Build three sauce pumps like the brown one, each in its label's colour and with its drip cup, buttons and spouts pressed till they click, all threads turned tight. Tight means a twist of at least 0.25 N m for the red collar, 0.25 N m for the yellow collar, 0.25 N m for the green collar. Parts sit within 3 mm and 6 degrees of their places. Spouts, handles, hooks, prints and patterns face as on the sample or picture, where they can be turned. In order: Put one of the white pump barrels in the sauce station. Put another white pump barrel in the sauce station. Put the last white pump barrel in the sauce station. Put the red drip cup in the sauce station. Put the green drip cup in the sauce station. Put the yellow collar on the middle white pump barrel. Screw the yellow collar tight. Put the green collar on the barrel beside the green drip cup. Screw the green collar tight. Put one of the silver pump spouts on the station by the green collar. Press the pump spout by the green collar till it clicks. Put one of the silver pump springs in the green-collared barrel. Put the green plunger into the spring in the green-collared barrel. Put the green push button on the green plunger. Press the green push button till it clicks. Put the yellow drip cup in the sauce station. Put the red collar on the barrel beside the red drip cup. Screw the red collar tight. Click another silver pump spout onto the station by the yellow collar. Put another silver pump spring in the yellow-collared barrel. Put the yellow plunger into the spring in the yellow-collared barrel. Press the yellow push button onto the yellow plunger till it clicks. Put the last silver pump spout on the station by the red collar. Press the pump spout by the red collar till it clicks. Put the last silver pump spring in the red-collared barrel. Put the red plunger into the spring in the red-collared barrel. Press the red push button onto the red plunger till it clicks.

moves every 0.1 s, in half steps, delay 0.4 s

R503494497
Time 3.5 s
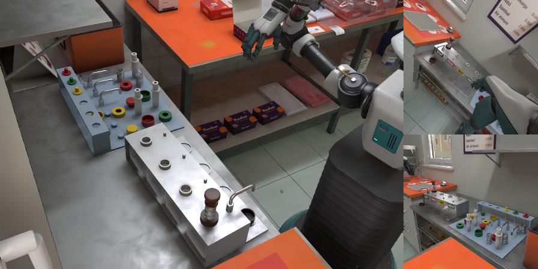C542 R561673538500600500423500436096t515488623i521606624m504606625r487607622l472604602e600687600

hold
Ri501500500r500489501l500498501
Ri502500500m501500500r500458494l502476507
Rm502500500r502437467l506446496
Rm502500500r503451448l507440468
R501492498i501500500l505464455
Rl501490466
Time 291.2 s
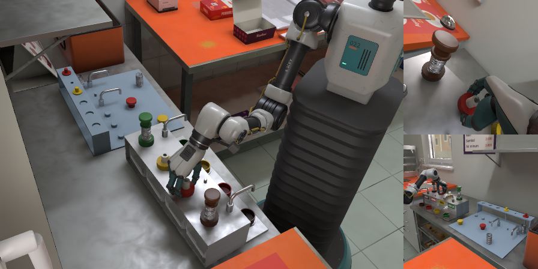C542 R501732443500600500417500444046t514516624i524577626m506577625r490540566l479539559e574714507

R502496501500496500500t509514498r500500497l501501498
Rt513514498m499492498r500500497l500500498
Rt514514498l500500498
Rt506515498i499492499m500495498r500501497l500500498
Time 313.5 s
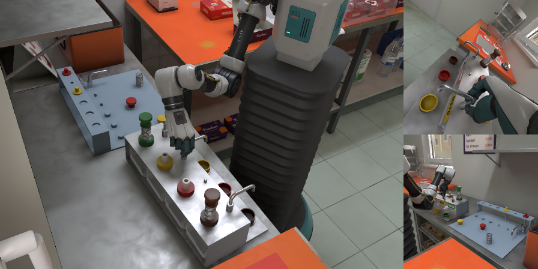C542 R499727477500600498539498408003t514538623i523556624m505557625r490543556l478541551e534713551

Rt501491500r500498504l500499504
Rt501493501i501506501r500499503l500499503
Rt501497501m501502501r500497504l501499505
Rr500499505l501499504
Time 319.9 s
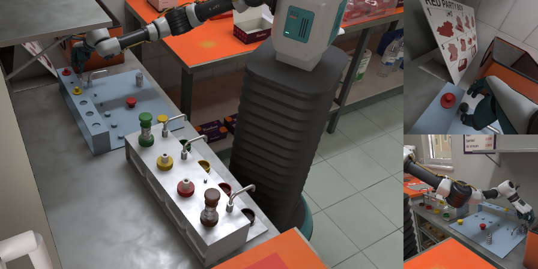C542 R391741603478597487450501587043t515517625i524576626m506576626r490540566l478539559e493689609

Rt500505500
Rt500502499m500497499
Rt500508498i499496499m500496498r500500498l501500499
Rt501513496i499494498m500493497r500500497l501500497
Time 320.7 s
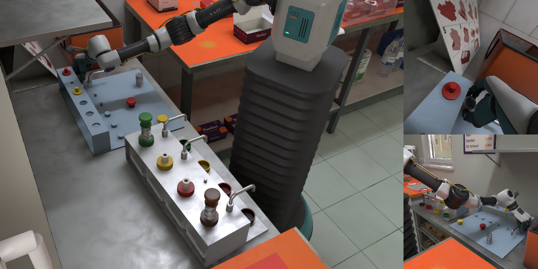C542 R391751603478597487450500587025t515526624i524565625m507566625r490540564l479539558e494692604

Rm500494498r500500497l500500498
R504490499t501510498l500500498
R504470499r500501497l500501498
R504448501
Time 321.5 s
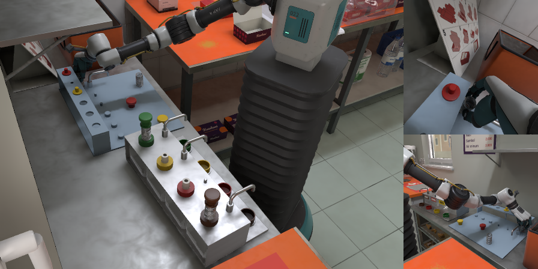C542 R391746603478597487450500587024t515526624i524565625m506566625r491541557l479540552e494690607

R566476427507474496500t500511497r500502499l500501499
R576474416509468495500t500513497i499495499m500493498
R579474411509464495500t500514496i499494498
R576472410507462496500t501514496m500492497
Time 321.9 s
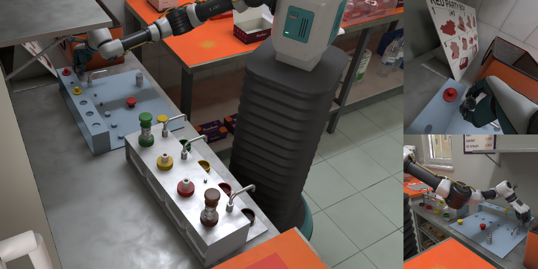C542 R396738597480597488446499584024t515526624i524565625m506566625r490541557l478541551e494687616

R574472408507460494500
R572472409507460494500
R569474405505460495500
R564472405505460496500
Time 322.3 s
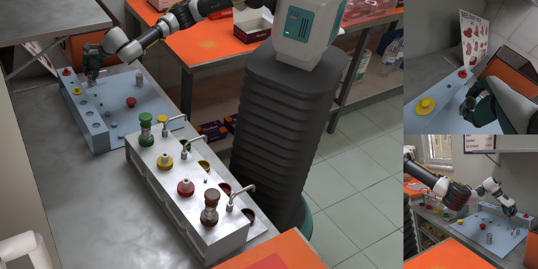C542 R411733580484598490428496569023t515526624i523564625m506566626r490543556l478542551e497685624

R560472406505460496500
R554472405503460497500
R547472403501460496500
R538472400501460496500
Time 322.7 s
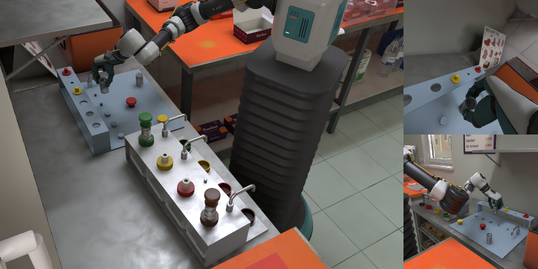C542 R426728562491599491411496546023t515526624i523564625m507566626r490543556l478542551e500692621

R530470396499460498500
R522470394498460499500
R510468391496460499500
R502466389494460500500
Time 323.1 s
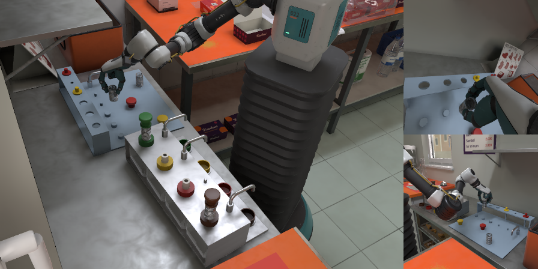C542 R436723543496599490402498519023t515526624i523564625m507566626r490543556l478542551e506704605

R497464388494460500500
R500466392492460500500
R514468396491460498500
R528470402493460498500
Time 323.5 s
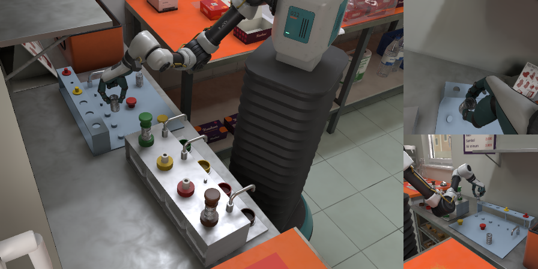C542 R439716518500599487401499487023t515526624i523564625m507566626r490543556l478542551e509709583

R548472412493460498500
R565478421496462499500
R581482427495462497500
R588482431497460497500
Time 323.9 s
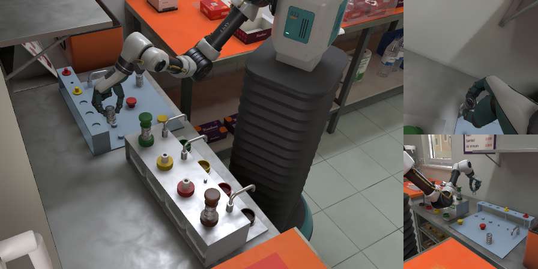C542 R441711499506598484407499463023t515526624i523564625m507566626r490543556l478542551e510705565

R594488438497460497500
R601492440496460495500
R602498444496460495500
R597500447496462495500
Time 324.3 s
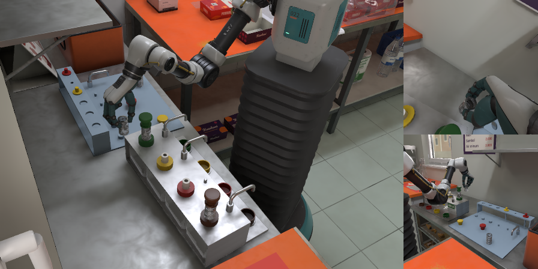C542 R456708483512598484421500439023t515526624i523564625m507566626r490543556l478542551e516705554

R580510460499470496500
R557514473498478499500
R530510489498488499500
R512502497
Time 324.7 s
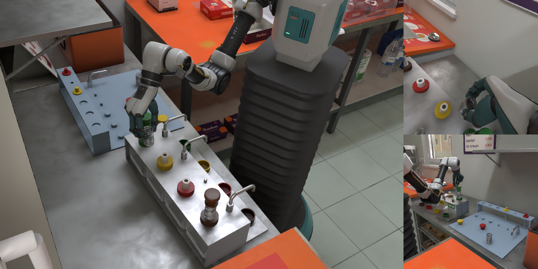C542 R477708472520597486441500419023t515526624i523564625m507566626r490543556l478542551e527706545

hold
hold
hold
R501500496508500500500
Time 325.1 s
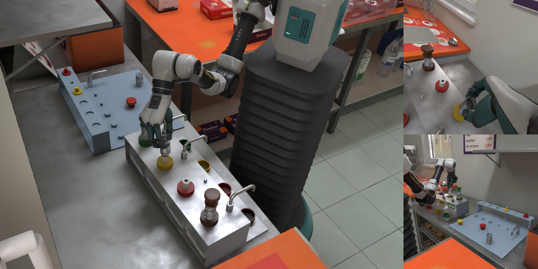C542 R485710468522597487449500414023t515526624i523564625m507566626r490543556l478542551e531707543

R502504491515500500500
R502510491
R503514497
R502516501
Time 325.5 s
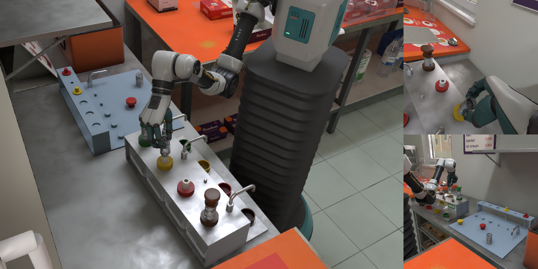C542 R484710468522597489449502414023t515526624i523564625m507566626r490543556l478542551e531707543

R503512503
R502506501
hold
hold
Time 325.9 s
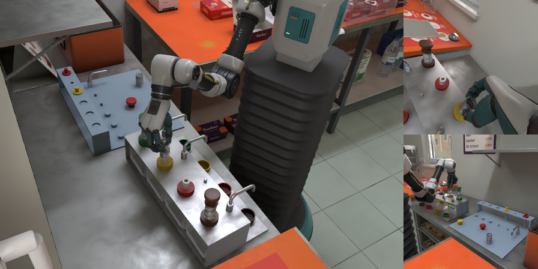C542 R484714467522597493449506414023t515526624i523564625m507566626r490543556l478542551e532706541

hold
R504506501t500514497i500495499m499491497
R504516501
R502520501
R502514501t500510498i500496499m500493498
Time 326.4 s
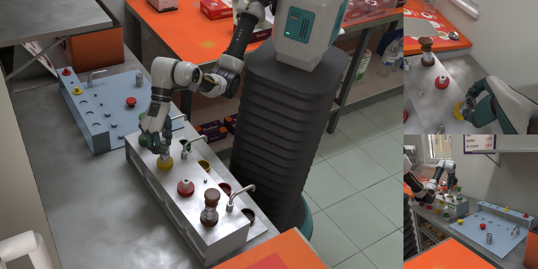C542 R484715467522597493449505414023t515526624i523564625m507566626r490543556l478542551e532706542

R502508501t500503499i500499499m500498499
Rt500499500i500501500m500501500
Rt500497500i499504500m500504500
Rt500496500i500506500m500505500
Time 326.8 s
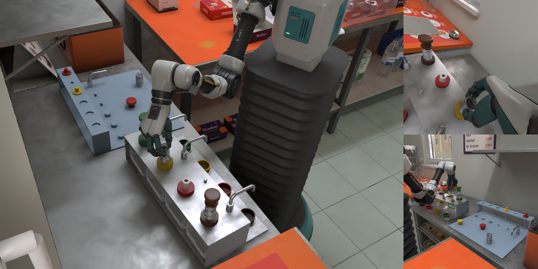C542 R484718467522597493449505414023t515526624i524564625m506566626r490543556l478542551e533708543

R502498499t500492500i500509500m500509500r500498504l500498504
Rt500494500m500506500r500499504l500499503
Rt500498500r500498507l501498505
R504490501r500500504l501500503
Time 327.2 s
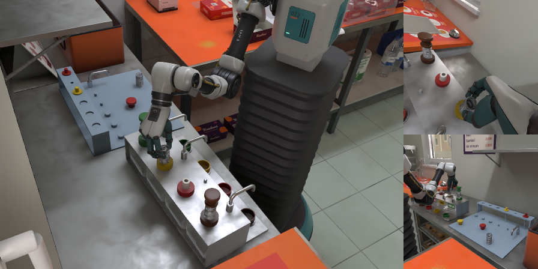C542 R484719467522597493449505414029t515523624i524567625m506568626r490543556l478542551e533708543

R504470501r500500503l500500503
R500454500r500500502l500500502
R490454503502502501500r500500502
R474464510502508501500t500505500i500495500m500494500r500499502l501499502
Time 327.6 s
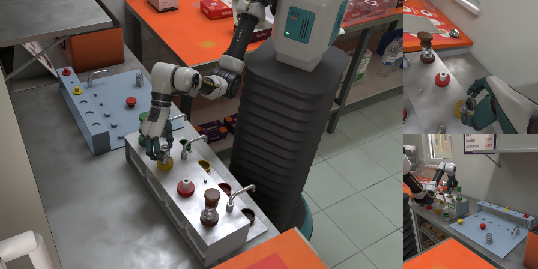C542 R484719467522597493449505414042t515518624i524575625m506575626r490541562l478540555e533708543

R443470520502516501500r500499502
R420472531504524501500t500505500i500495500m500494499
R405476540504528501500t500501500i499500500m500499499l500500501
R402480549503530503500t500505499i499498500m500497499r500500499l500500499
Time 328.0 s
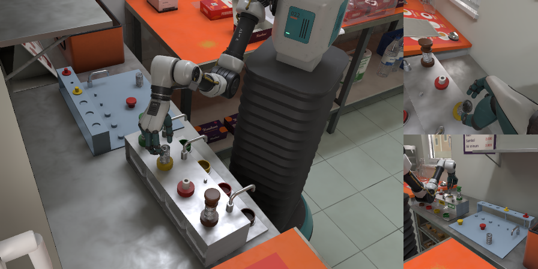C542 R483712468521597494448506415041t515518624i524575625m506575626r490541565l478540558e530705541

R407490560503532503500t500501500i499500500m501500500r500501500l500500501
R418498571503532503500t500505499i500497500m500498500r500500499l500500499
R432512584504532505500t500500501i501500500m500500501r500500501l500500501
R441520592504530507500t500505499i500497499m500497499r500500499l500500499
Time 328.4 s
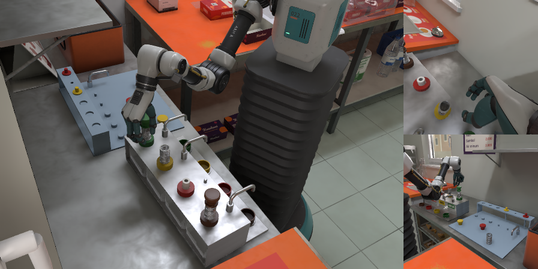C542 R465708474520598493435508425031t515523624i524570625m506569625r490540566l479539559e517700545

R445522593506526507500t500499500i500500501m500501500r500500501l500500501
R443518593509522508500i500500501m500501500
R442516594509520508500
R442516594508518506500
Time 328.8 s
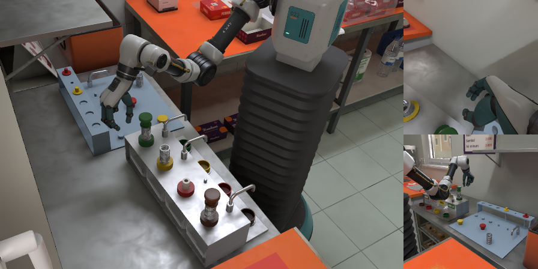C542 R448709489515598491419507441026t515527624i524568625m506567625r490540566l478539559e509702557

R440514594507516504500
R442514594505516505500
R442514596505516505500
R442516596505514505500
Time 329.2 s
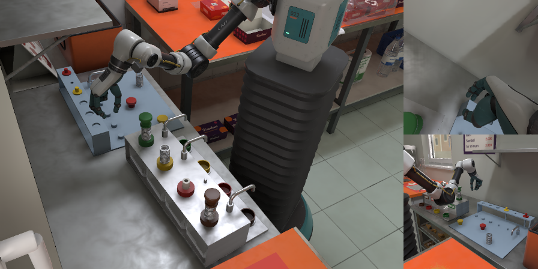C542 R435713508509599494411505455026t515526624i524568626m506568625r490540567l478539560e502702574

R443516593504514505500
R443518593504514505500
R444518595504514505500
R443518593504514505500
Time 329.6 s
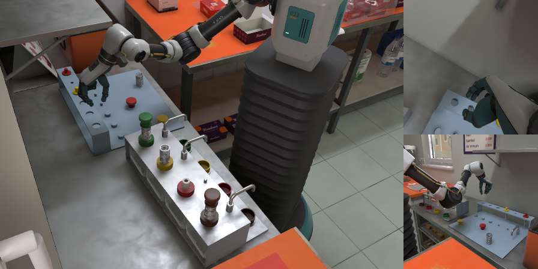C542 R422717527506600497406505465026t515526624i524568626m506568625r490540567l478539560e496697590

R443522593504514505500
R451526583501512504500
R462528565501510504500
R477524542
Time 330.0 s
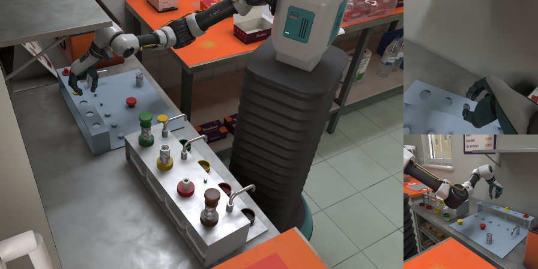C542 R410722546503600499403502475026t515526624i524568626m506568625r490540567l478539560e493690605

R491512519r500500499
R500500506
hold
hold
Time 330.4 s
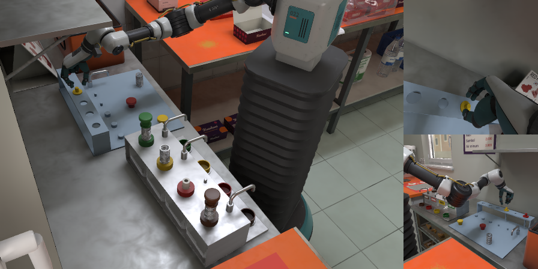C542 R399728561501600500402500483026t515526624i524568626m506568625r490540567l478539560e492687609

R503510497
R503524497
R503528497
R502522499t500504500i500493499m500496500
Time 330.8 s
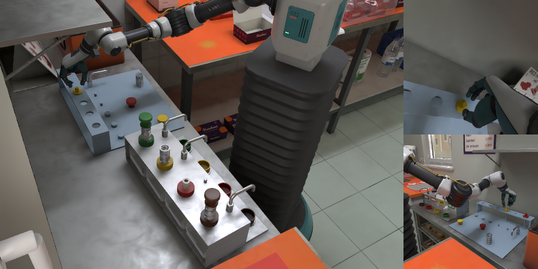C542 R398729563500600500402500483026t515526624i524568626m506568625r490540566l478539560e492687610

R502512499
Ri500494499m500496500
R504498499t500503500i500496500m500496500
Rt500503500i500496500m500496500
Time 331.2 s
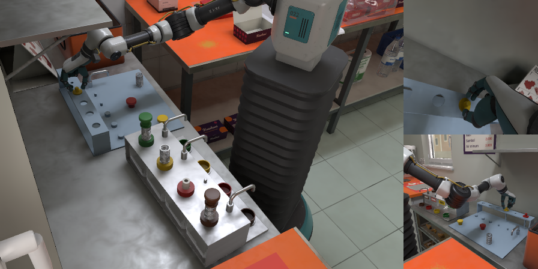C542 R398734562500600500402500483024t515527624i524566626m506567625r490540566l478539560e493690608

Rt500503500i500496500m500495500
Rt500503500i500496500m500495500
Rt500503500i500496500m500495500
Rt500499500i500496500m500495500
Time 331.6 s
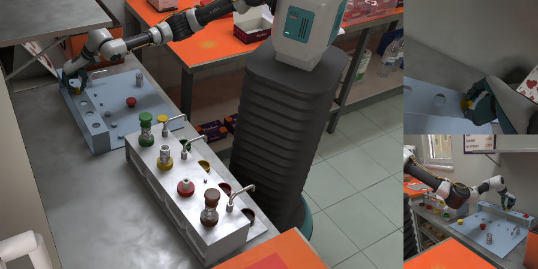C542 R398735562500600500402500483013t515531624i524559625m506561625r490540566l478539560e493690607

Rt500501500i500499500m500499500
Rt500507498i499498499m500498498r500500499l501500499
Rt501513496i498496498m499496497r500500497l501500497
Rt501515496i498494498m499494497
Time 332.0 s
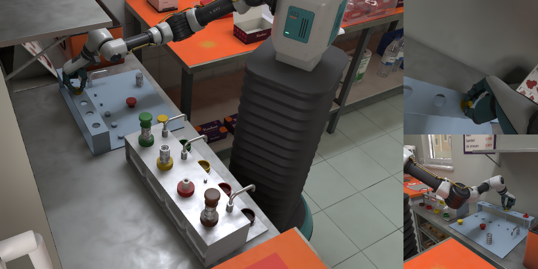C542 R398735562500600500402500483008t515532624i524554626m506556626r490540566l478539560e493690607

Rt501513496i499494498r500500497l501500497
R502490501m500493497r500500497l501500497
R502478501r500500497
R502468499t501513496i498493498m500492497r500500497l500500498
R502462499
